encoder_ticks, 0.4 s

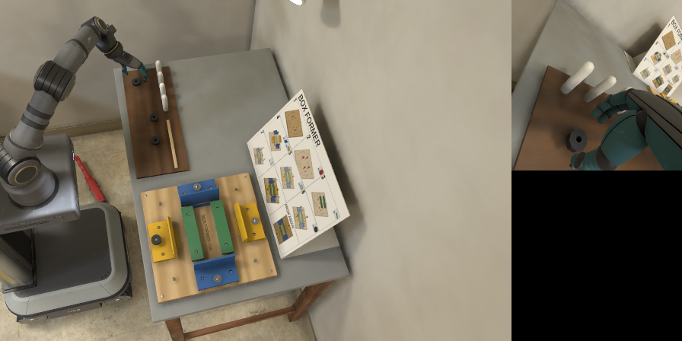R joints -31 43 37 81 -63 78 117, 421 348 53, 0 0 -100, 84 -55 0, 54, tips 13 6 104, 20 73 105, 5 72 105. Torso joints 433. Base. Camera 438 -763 1375, 20 44 -88, 96 -25 9
1694,2538,2464,2969,1330,2940,3375,54,13,6,104,20,73,105,5,72,105,433,0,0,2048

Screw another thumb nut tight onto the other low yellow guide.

1687,2557,2453,2977,1318,2921,3398,31,13,19,104,20,60,105,5,60,105,433,0,0,2048
